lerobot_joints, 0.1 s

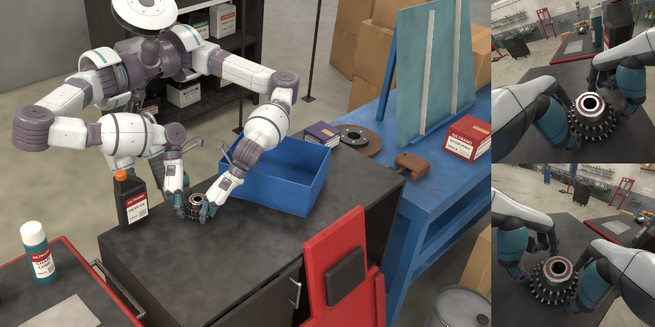R joints 133 55 -118 133 -126 90 -37, 623 -232 23, 22 17 -96, 55 -83 -2, 43, tips 14 14 153, 21 100 154, 9 56 79. L joints 111 19 -90 85 106 -53 -4, 702 -190 25, -28 -10 -96, -36 93 1, 43, tips 15 -15 153, 20 -102 155, 9 -56 79. Torso joints 471. Camera 1730 -1017 1217, -58 56 -60, 68 74 3
{"right_j1.pos": 133.3, "right_j2.pos": 55.0, "right_j3.pos": -118.3, "right_j4.pos": 133.3, "right_j5.pos": -126.2, "right_j6.pos": 89.9, "right_j7.pos": -36.9, "right_grip.pos": 37, "right_thumb_x.pos": 14.3, "right_thumb_y.pos": 14.2, "right_thumb_z.pos": 152.5, "right_index_x.pos": 20.6, "right_index_y.pos": 100.0, "right_index_z.pos": 154.5, "right_middle_x.pos": 8.7, "right_middle_y.pos": 56.2, "right_middle_z.pos": 79.0, "left_j1.pos": 110.7, "left_j2.pos": 19.1, "left_j3.pos": -90.3, "left_j4.pos": 84.9, "left_j5.pos": 106.3, "left_j6.pos": -53.0, "left_j7.pos": -3.8, "left_grip.pos": 36, "left_thumb_x.pos": 15.3, "left_thumb_y.pos": -15.2, "left_thumb_z.pos": 152.7, "left_index_x.pos": 20.4, "left_index_y.pos": -101.6, "left_index_z.pos": 154.7, "left_middle_x.pos": 8.7, "left_middle_y.pos": -55.8, "left_middle_z.pos": 79.0, "t1.pos": 470.6}

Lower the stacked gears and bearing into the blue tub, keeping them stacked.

{"right_j1.pos": 133.2, "right_j2.pos": 54.7, "right_j3.pos": -118.2, "right_j4.pos": 133.1, "right_j5.pos": -126.6, "right_j6.pos": 89.8, "right_j7.pos": -36.7, "right_grip.pos": 35, "right_thumb_x.pos": 14.3, "right_thumb_y.pos": 13.2, "right_thumb_z.pos": 152.5, "right_index_x.pos": 20.6, "right_index_y.pos": 100.0, "right_index_z.pos": 155.5, "right_middle_x.pos": 8.8, "right_middle_y.pos": 56.1, "right_middle_z.pos": 79.1, "left_j1.pos": 110.4, "left_j2.pos": 19.2, "left_j3.pos": -90.1, "left_j4.pos": 85.5, "left_j5.pos": 106.6, "left_j6.pos": -52.7, "left_j7.pos": -4.0, "left_grip.pos": 34, "left_thumb_x.pos": 15.3, "left_thumb_y.pos": -14.3, "left_thumb_z.pos": 152.7, "left_index_x.pos": 20.4, "left_index_y.pos": -102.6, "left_index_z.pos": 154.7, "left_middle_x.pos": 8.8, "left_middle_y.pos": -55.8, "left_middle_z.pos": 78.4, "t1.pos": 470.8}
